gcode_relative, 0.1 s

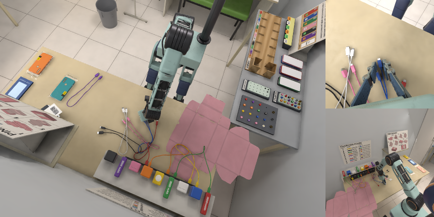R 448 -44 24, -24 -25 -94, -71 71 -1, 22. Base. Camera 819 102 1105, -38 -4 -92, -34 93 10

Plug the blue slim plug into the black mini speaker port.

G91 G1 X0.0 Y0.0 Z0.0 A0.0 B0.0 C0.0 S0.0
